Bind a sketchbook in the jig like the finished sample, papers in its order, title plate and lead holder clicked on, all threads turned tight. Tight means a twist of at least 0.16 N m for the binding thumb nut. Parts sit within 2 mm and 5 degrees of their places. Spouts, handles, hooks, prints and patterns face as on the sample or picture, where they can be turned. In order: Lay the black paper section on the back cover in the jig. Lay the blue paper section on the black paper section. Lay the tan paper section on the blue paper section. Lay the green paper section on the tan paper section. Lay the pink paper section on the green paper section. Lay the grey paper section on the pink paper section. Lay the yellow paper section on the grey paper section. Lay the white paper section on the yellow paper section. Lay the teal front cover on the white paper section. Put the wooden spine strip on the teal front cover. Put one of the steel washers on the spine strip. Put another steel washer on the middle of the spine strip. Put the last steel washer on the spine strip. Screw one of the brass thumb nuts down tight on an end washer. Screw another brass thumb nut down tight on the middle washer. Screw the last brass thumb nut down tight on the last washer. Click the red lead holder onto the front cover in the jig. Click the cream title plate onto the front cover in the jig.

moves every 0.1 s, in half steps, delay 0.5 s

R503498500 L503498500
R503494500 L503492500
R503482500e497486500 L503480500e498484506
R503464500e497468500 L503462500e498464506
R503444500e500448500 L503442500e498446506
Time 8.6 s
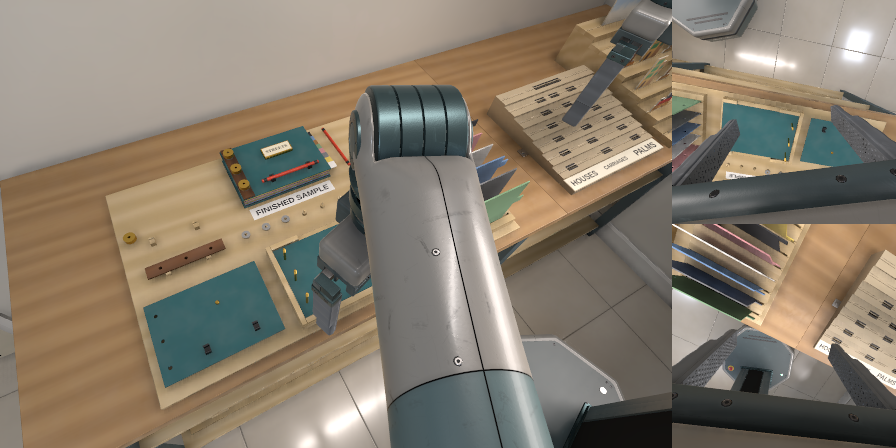C557 R617604385500600500567500574128e686550432 L517614298500600500433500426128e534558216

R506430499e498438499 L503428500e499438507
R506428499e498438499 L503426500e499438507
R503434500e498442499 L504434501e498440506
R502440501e497446500 L504440501e498444506
R502440501e497444500 L504442501e498442506
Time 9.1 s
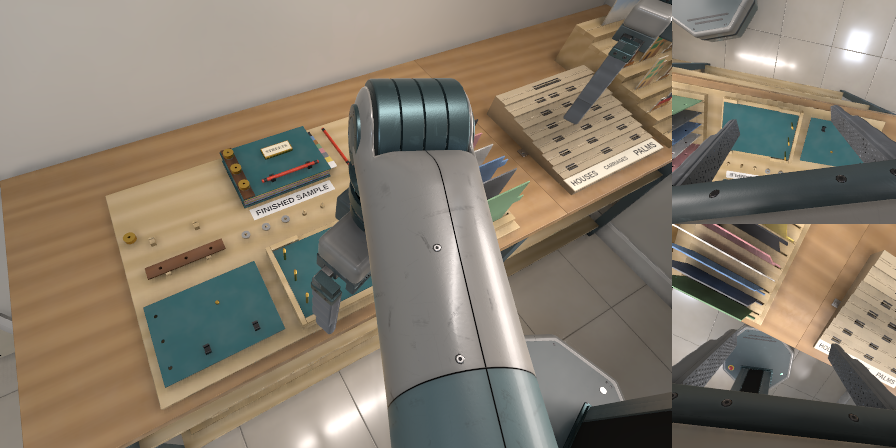C557 R617601385500600500567500574128e686546432 L516611298500600500433500426128e534554216

R503442500e499444502 L503442500e498442506
R503452500e499450502 L503450500e498444503
R504468498
hold
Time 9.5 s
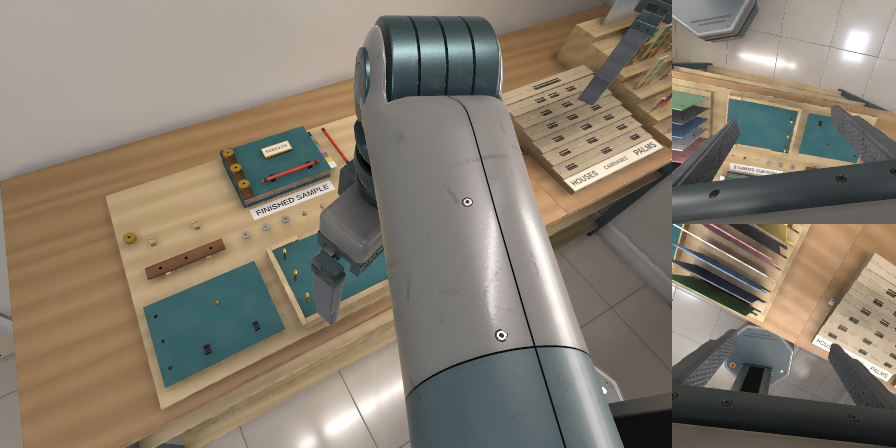C557 R617590385500600500567500574128e686537432 L517601298500600500433500426128e534545216

hold
hold
hold
hold
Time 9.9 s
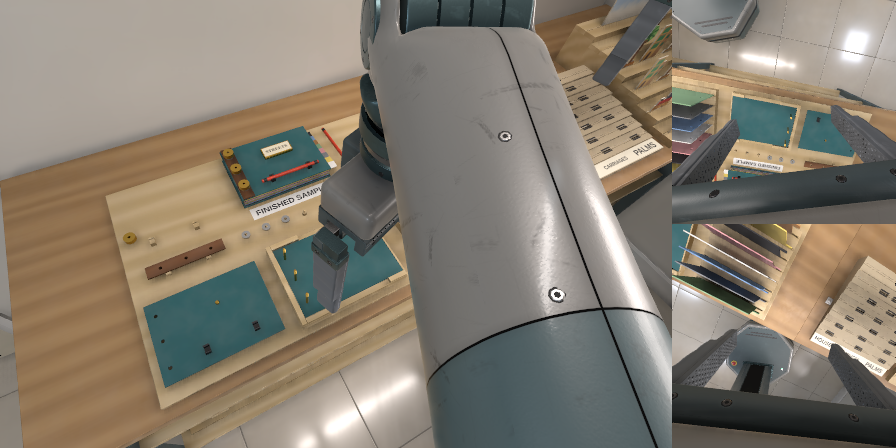C557 R617582385500600500567500574128e686529432 L517593298500600500433500426128e534536216

hold
B502504498
B505512494
B508522489
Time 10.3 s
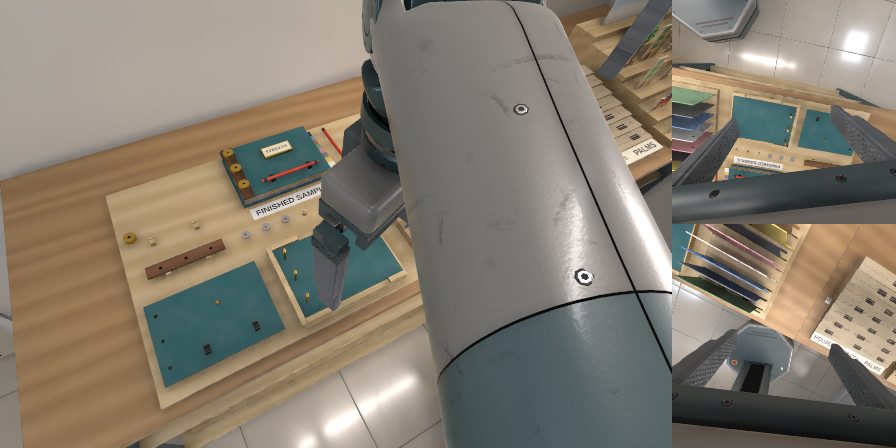C557 R617581385500600500567500574128e686528432 L516592298500600500433500426128e534535216

B512532484
B516540480
R497498495 B519548476
B521554472
B524559469
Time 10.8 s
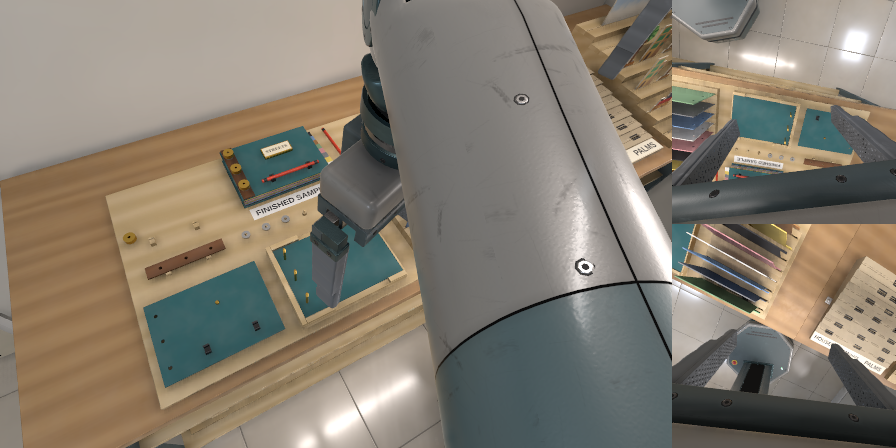C557 R616581385500600500568500574128e684528430 L515591299500600500432500426128e528535216

B526562467
B527565467
B527566466
B527566466
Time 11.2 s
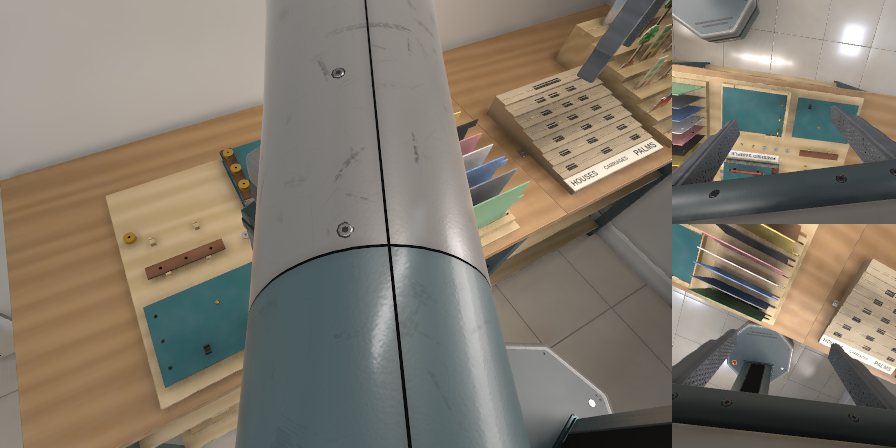C557 R605581380500600500572500569128e676528421 L499592301500600500428500430128e506535218

B526564467
B524561469
B522556471
B520550473
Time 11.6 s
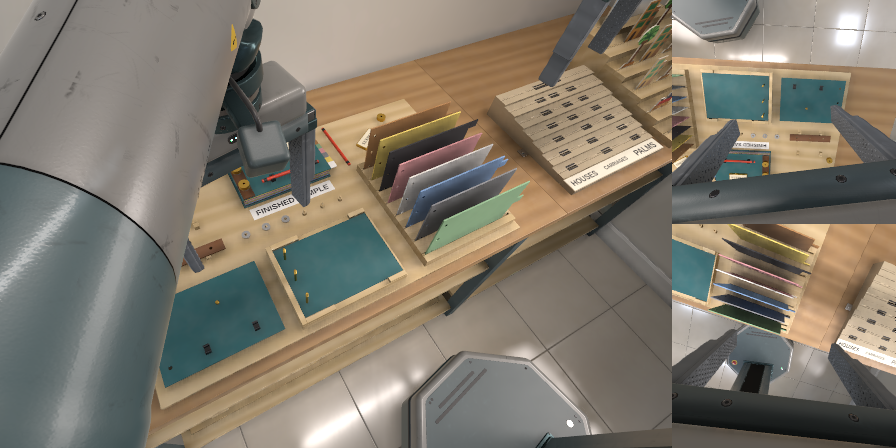C557 R590581376500600500578500562128e664528409 L476592307500600500422500438128e475535224

B517543477
B514536482
B511527487
B507517491
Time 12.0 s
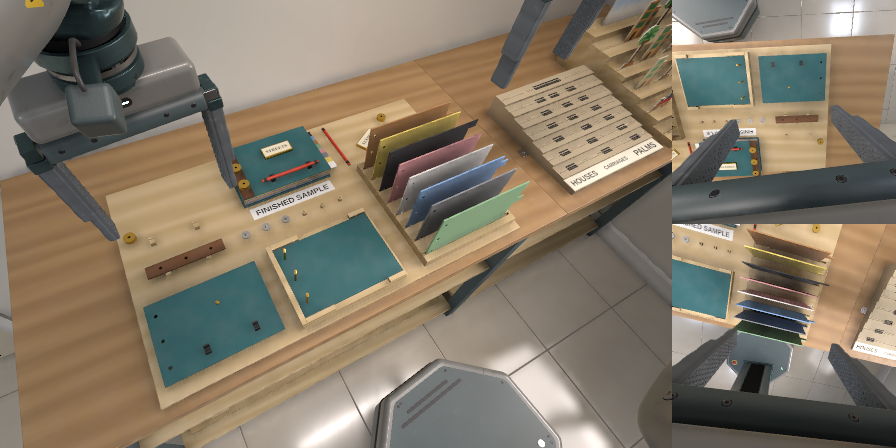C557 R574581372500600500584500555128e652528399 L454592315501600500416500445128e447535232

B503508496
L508494499
hold
hold
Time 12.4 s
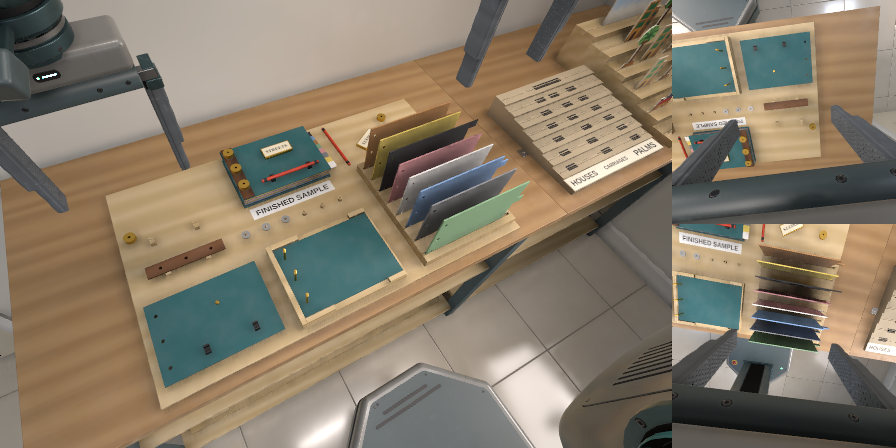C557 R563581371500600500587500549128e644528394 L441592322500600500413500451128e430535238

hold
hold
hold
R504498498 L506500502501498498500
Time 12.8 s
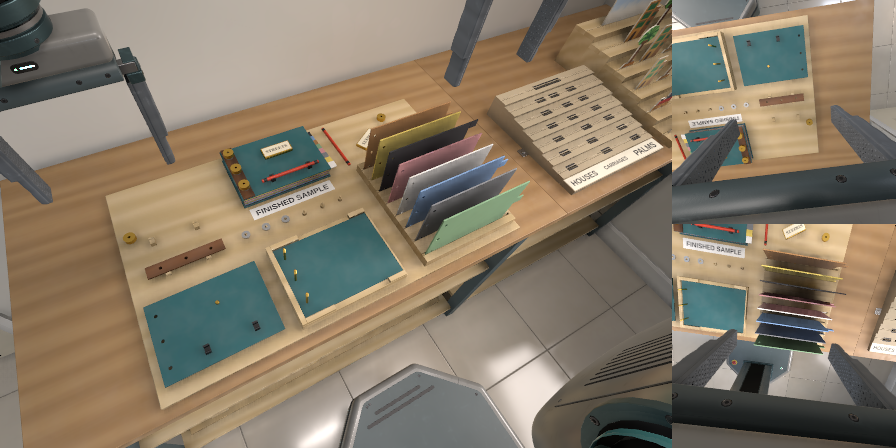C557 R562581371500600500588500548128e643528393 L439591323500600500412500452128e427535239

L512504504503496500500
L515514510505492497500
L516524515508486493500
L521536522510480490500
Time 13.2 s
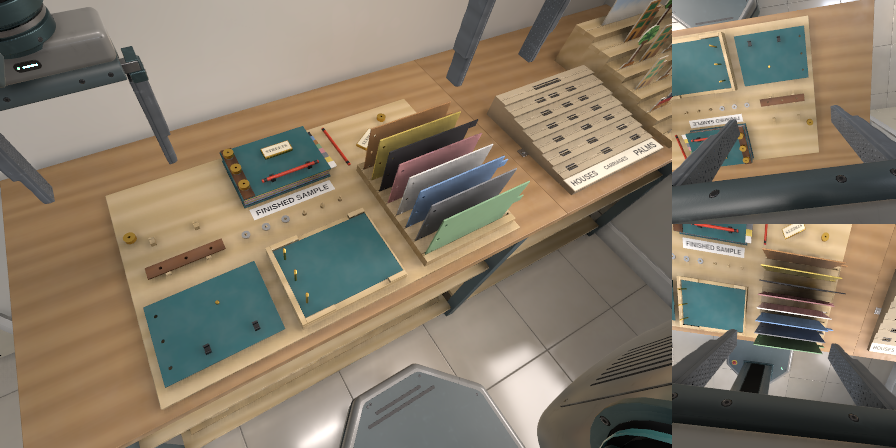C557 R561581371500600500588500548128e642528393 L438592323500600500413500452128e427535239

L526544526512474489500
L532552531514470486500
L538558536517466482500
L546564539517460478500
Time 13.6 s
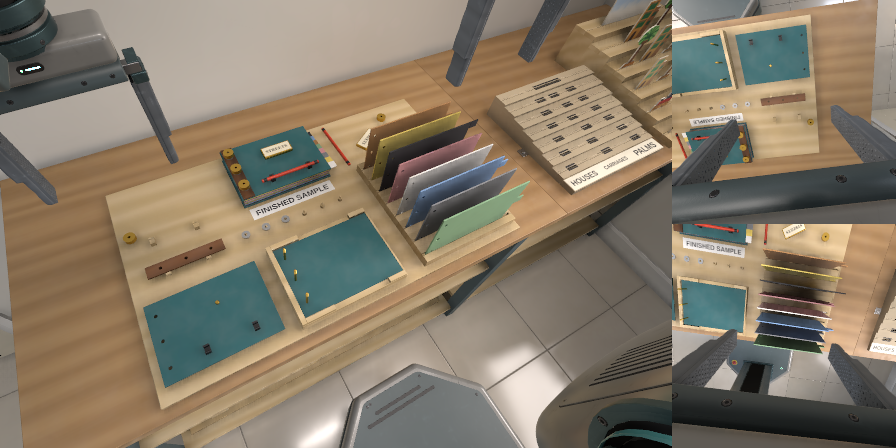C557 R562581371500600500588500548128e642528393 L440593324501600501414502449128e427536239

L552568541520454475500e496536489
L556570542519450469500
L560572543520444465500
L566572542520440459500
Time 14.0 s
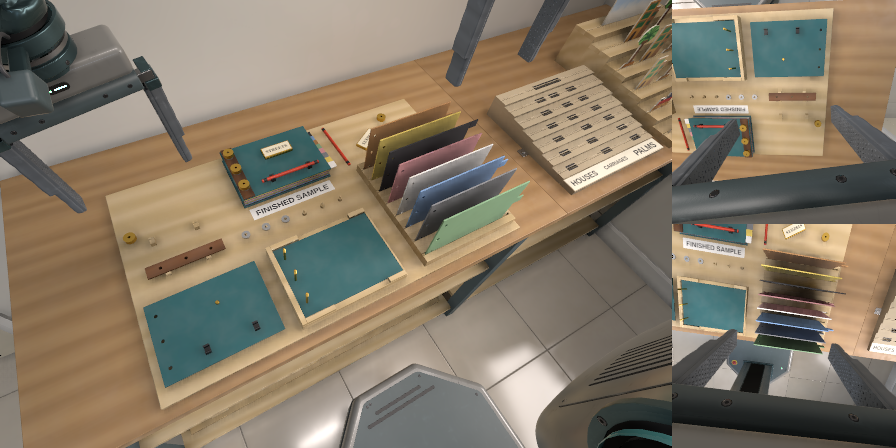C557 R562581371500600500588500548128e642528393 L443600328507599508422510439128e427541238

L569570542519436454500
L573564540518432448500
L573560537515430443500
L573552533514426437500
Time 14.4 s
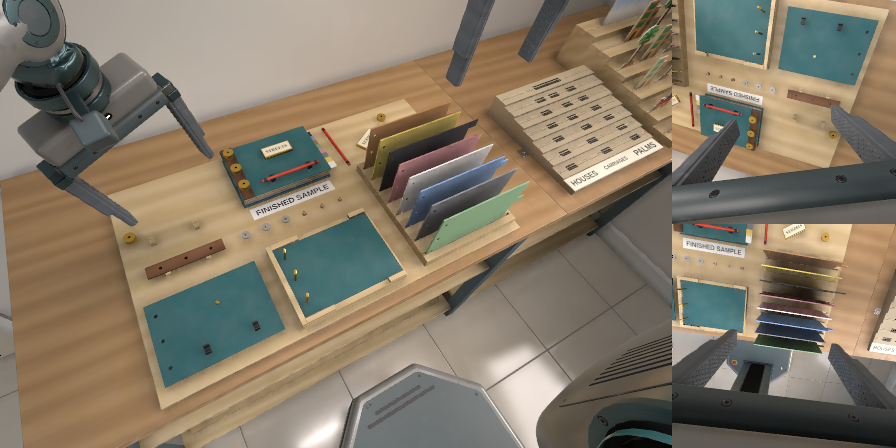C557 R562581371500600500588500548128e642528393 L450611334517596520441526424128e426547236

L572546529511426432500
L568538524510424426500
L565530518508424422500
L558520513505424417500
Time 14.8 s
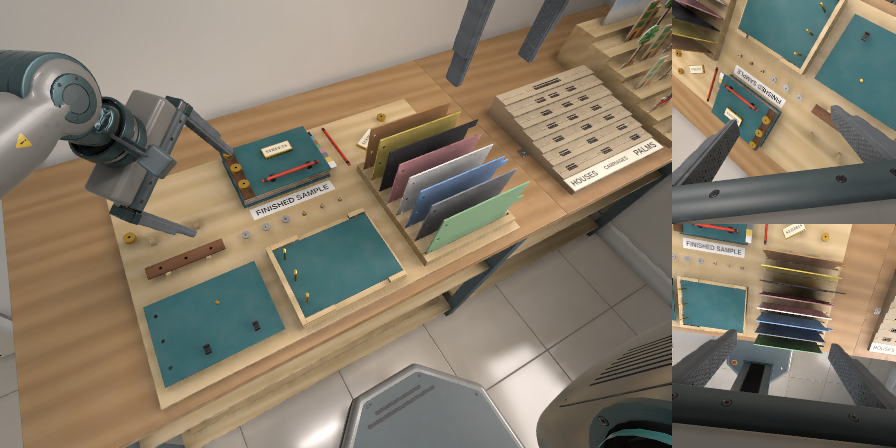C557 R562581371500600500588500548128e642528393 L461622341530588537478544413128e426555232

L549512506503424413500
L541504500504426408500
L532498492504428406500
L522492485504430406500
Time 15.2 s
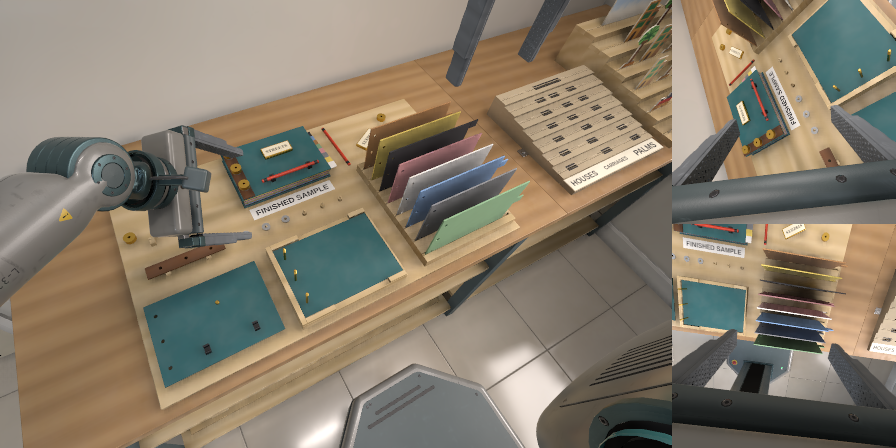C557 R562581371500600500588500548128e642528393 L471629345540573555529547417128e426563226

L512486479503434403500e511528455
L502484471503436403500e512528456
L496478466506440403500e515532456
L488476460508442404500e513524454
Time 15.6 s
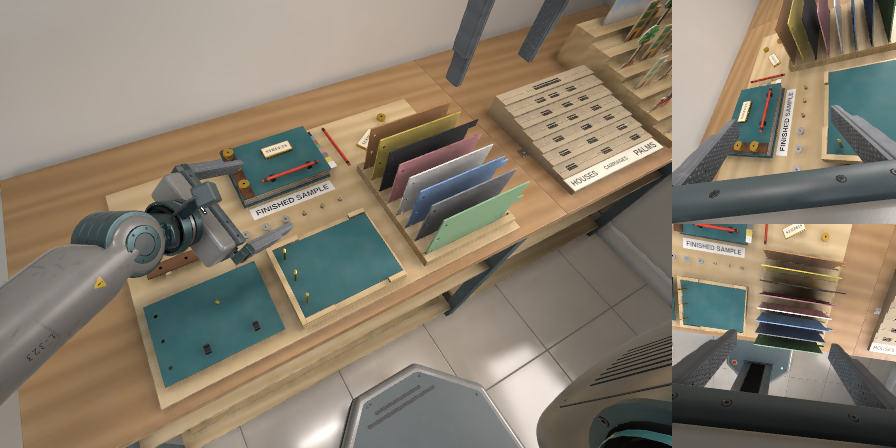C557 R562581371500600500588500548128e642528393 L478632346543553573575523439128e427568219

L479474455508446407500e514520460
L471476449510448411500e513514462
L465476444513452413500
L462478442514456419500
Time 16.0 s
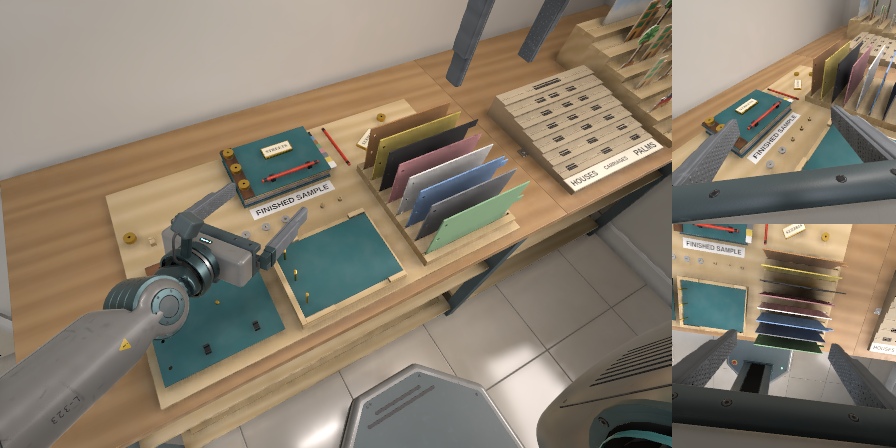C557 R562581371500600500588500548128e642528393 L479631343536531588593480469128e429572211

L461478440515460423500
L460478438516462428500
L462480439517466434500
L463484440516468441500
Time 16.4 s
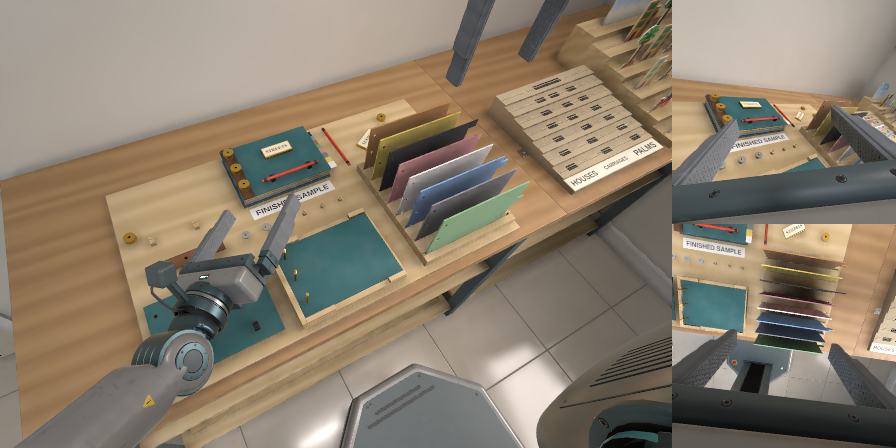C557 R562581371500600500588500548128e642528393 L476627336520514597577437494128e431574204

L465484444516472448500
L468486447515474456500
L472488452516478461500
L477490459513482467500
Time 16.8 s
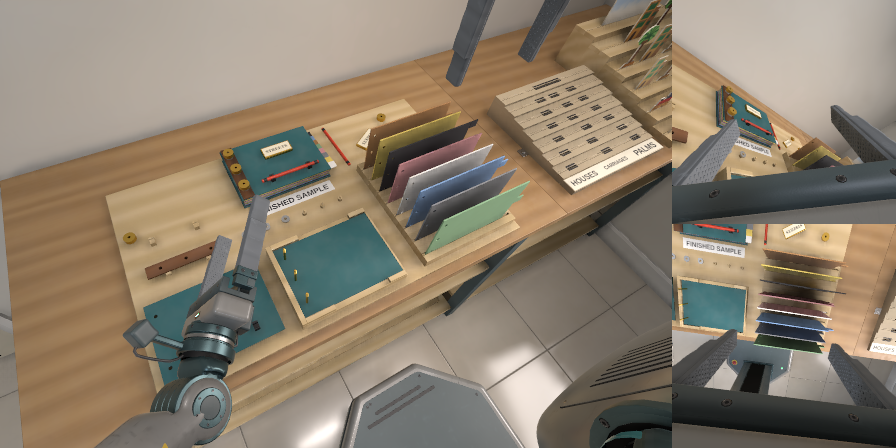C557 R562581371500600500588500548128e642528393 L470624327501503600546411502128e433575199

L482492465510486475500
L487492474508488481500
L492494481
hold
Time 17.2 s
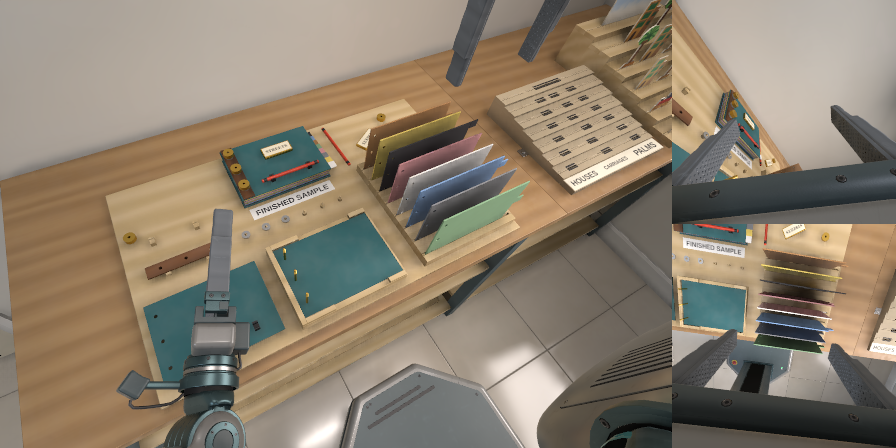C557 R562581371500600500588500548128e642528393 L464622319486497599519402499128e434575195

L499496494502498497500
hold
hold
hold
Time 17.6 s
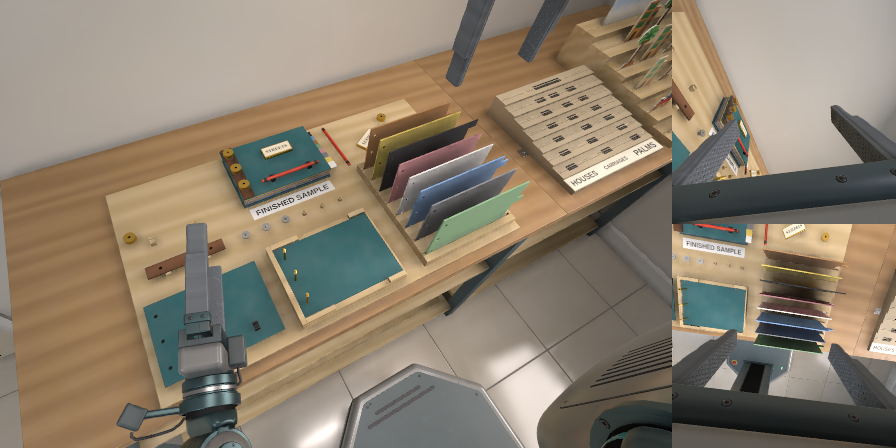C557 R562581371500600500588500548128e642528393 L461621314478494597505400495128e435575194

hold
hold
hold
L506496499
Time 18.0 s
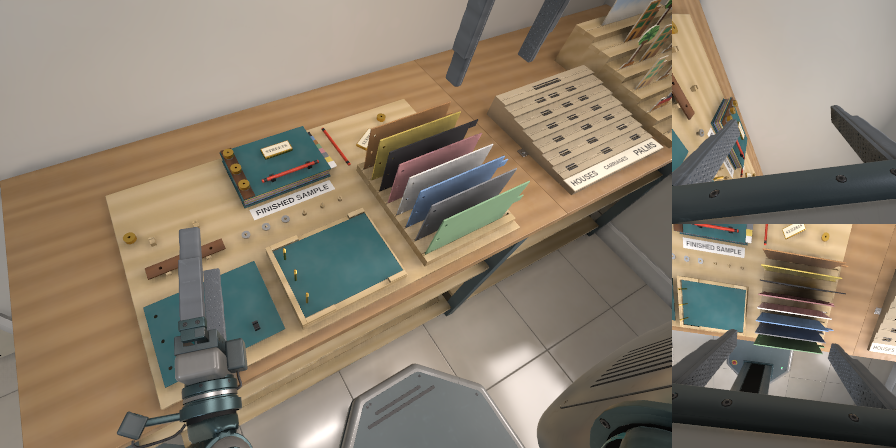C557 R562581371500600500588500548128e642528393 L460621313477493597503400494128e435575194

hold
hold
L506496499
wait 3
R502506501500508500500 L524502496506500505460
R498514503500518500500 L550508491514500508460
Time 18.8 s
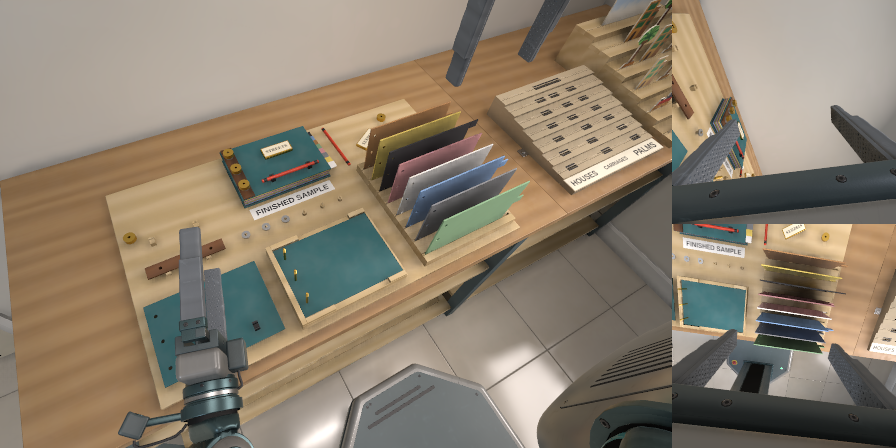C557 R562581371500600500588500548128e642528393 L460621313476493597503400494128e435575194

R492528507500530500500 L588518486524500514460
R488536508500542500500 L620522481535500520460e520632567
R484544510500548500500 L641526477541500522460e536656577
R483546512502552501500 L651528474544500525470e552666580
R483548512502552501500 L655528473544500525500e567664574
R484546510502554501500 L656530471545500523500e579658571
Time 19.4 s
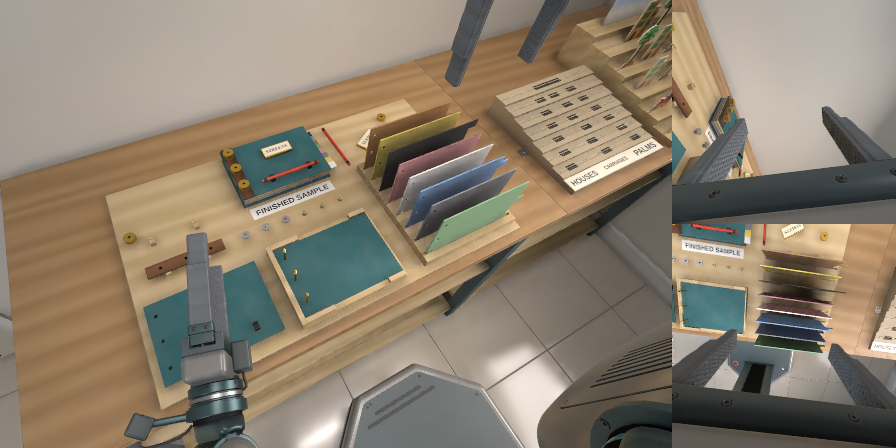C557 R561582372500600500590500544128e642529394 L464621312477489597505401490086e435580196

R484548510500554500500 L657530469545500523500e589648568
R484548510500554500500 L655530470544500525500
R483548512499554502500 L643528471543500524500
R483548512502554501500 L628524474537500521500
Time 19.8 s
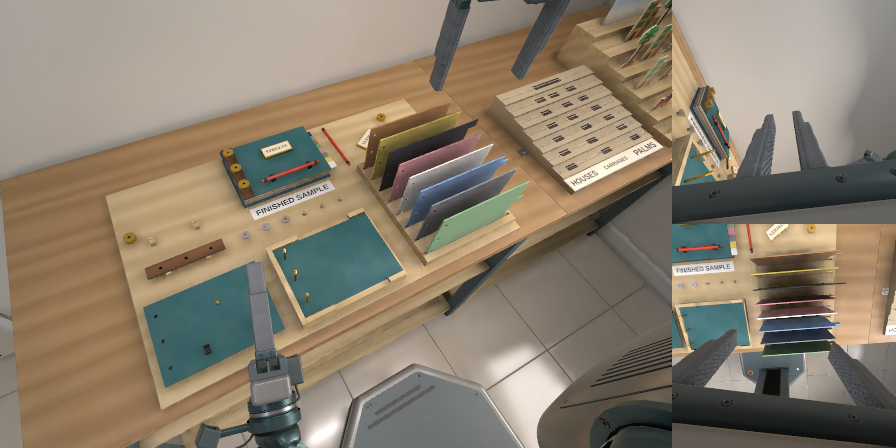C557 R559589373501600500598499520128e640531394 L484626309479467592517406470021e442604208

R483546512502554501500 L592518481526500516500
R483548509502554501500 L556510488
R483546509502552501500
R480546509500552500500
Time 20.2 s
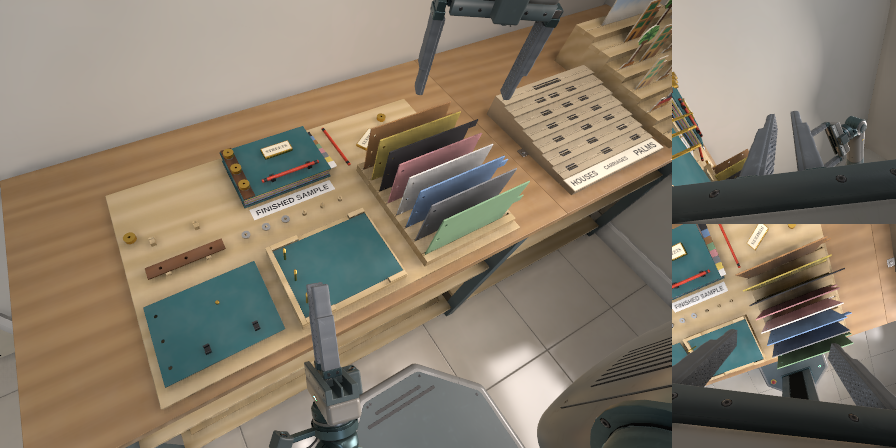C557 R556596375501600500600499492128e638534395 L507631305485444582528418449021e456626217

R481548511500554500500e483520502 L504500498502502501500
R483548512500554500500
R483548512502554501500
R484546510502554501500 L501498498500500500500
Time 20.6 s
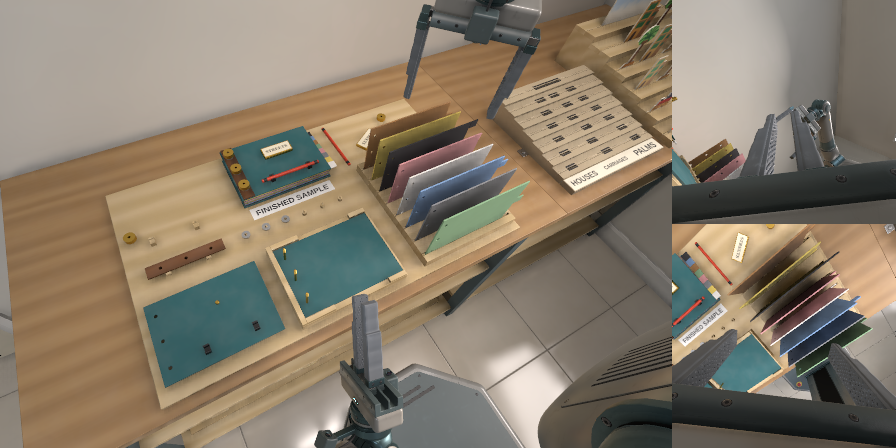C557 R553604377500600500593500464128e635538395 L521633302489432573534429439021e464635221

R481546511502554501500
R483546509499552502500
R485540509500544500500
R489532507500536500500
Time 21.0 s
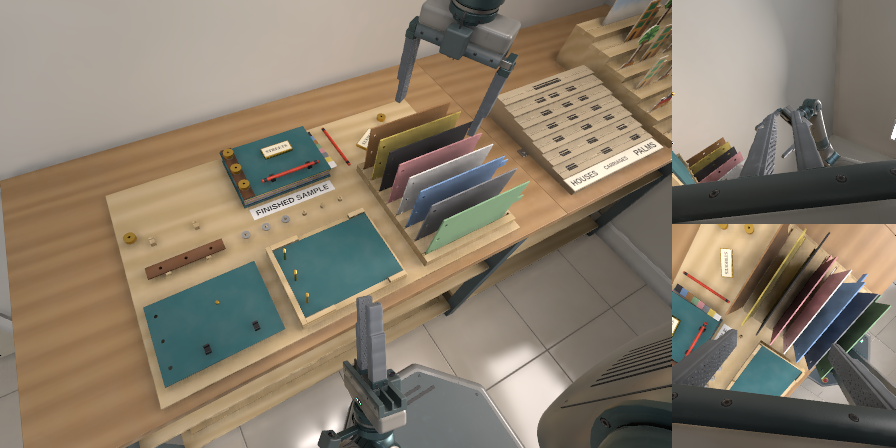C557 R550611379501600500579499439128e632541396 L522634302490432572534429438021e464635221

R493520502502524501500
hold
hold
hold
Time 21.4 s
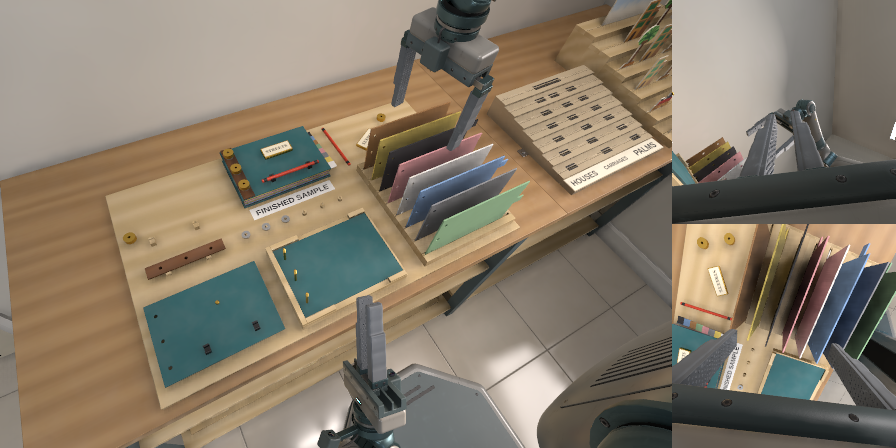C557 R547619381500600500559500419128e630545396 L522634302490432573534429438021e464635221

hold
hold
hold
hold
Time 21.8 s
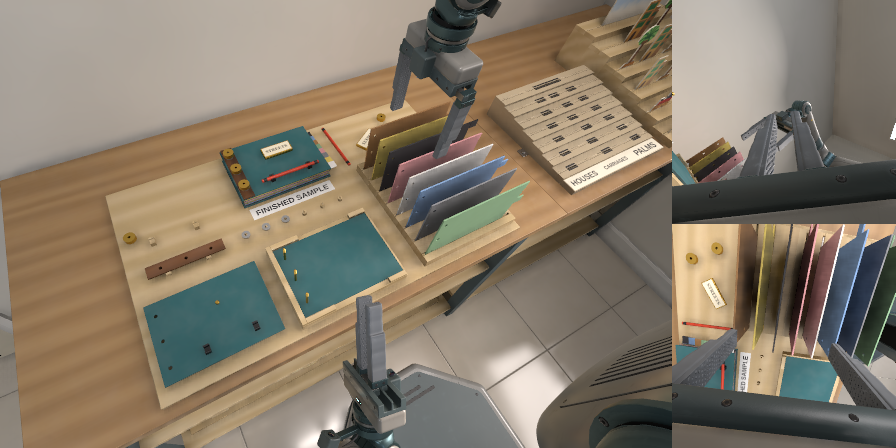C557 R546622382500600500548500412128e629546396 L521634302490432573534429438021e464635221

R504496498
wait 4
R514506508500500500460
R527516521500500500460
R550534540500500500460 L501498498
